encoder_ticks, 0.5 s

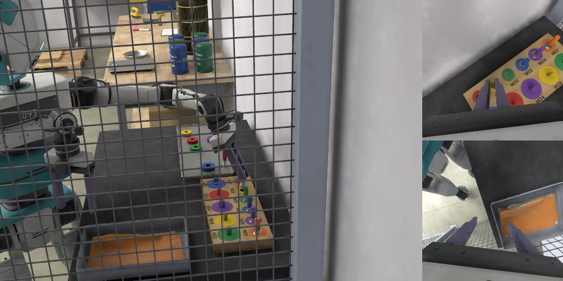R joints 100 18 -89 97 100 -93 -38, 420 -25 988, 0 0 -100, 88 47 0, 90. L joints 61 66 -53 89 62 -82 42, 564 496 937, 38 18 -91, 43 -90 0, 14. Torso joints 352. Base. Camera 1691 -634 1756, -69 61 -40, 68 73 -5
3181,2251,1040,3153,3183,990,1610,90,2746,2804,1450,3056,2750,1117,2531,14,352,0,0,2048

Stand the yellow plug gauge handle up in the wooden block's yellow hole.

3181,2251,1040,3153,3183,990,1610,90,2738,2807,1450,3060,2748,1124,2535,0,352,0,0,2048
